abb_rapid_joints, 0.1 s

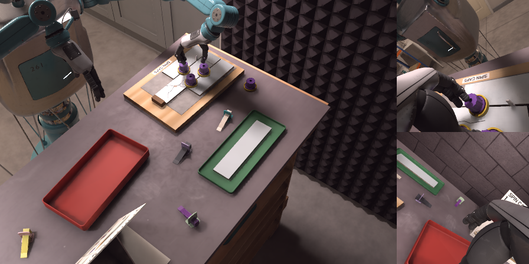R joints 128 17 -79 96 -99 99 -103, 509 -27 250, 0 0 -100, 100 0 0, 96, tips 15 -12 123, 21 106 124, 4 106 125. L joints 114 45 -103 54 130 -114 -121, 514 362 91, 0 0 -100, 73 68 0, 49, tips 15 -15 124, 24 -78 125, 7 -79 126. Torso joints 225. Base. Camera 1371 -375 1130, -47 40 -79, 69 73 -3
T_ROB_R: MoveAbsJ [128.3,17.5,-79.1,95.8,-99.1,98.7,-103.3], vmax, fine, tool0;
T_ROB_R: g_MoveTo 96.0;
T_ROB_R: Set_thumb [15.0,-12.0,123.1];
T_ROB_R: Set_index [21.2,105.6,124.3];
T_ROB_R: Set_middle [4.0,106.3,125.3];
T_ROB_L: MoveAbsJ [114.5,44.8,-102.5,53.7,130.3,-114.4,-121.3], vmax, fine, tool0;
T_ROB_L: g_MoveTo 48.7;
T_ROB_L: Set_thumb [15.2,-15.0,124.3];
T_ROB_L: Set_index [24.0,-78.2,125.4];
T_ROB_L: Set_middle [6.8,-79.1,125.6];
Set_torso [224.6];
Set_base [0.0,0.0,0.0];

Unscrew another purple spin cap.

T_ROB_R: MoveAbsJ [128.5,17.4,-78.9,95.7,-98.9,98.8,-103.4], vmax, fine, tool0;
T_ROB_L: MoveAbsJ [123.0,41.2,-118.7,61.3,134.1,-115.5,-139.8], vmax, fine, tool0;
T_ROB_L: g_MoveTo 48.9;
T_ROB_L: Set_thumb [15.1,-15.1,124.3];
T_ROB_L: Set_index [24.0,-77.7,125.4];
Set_torso [222.9];
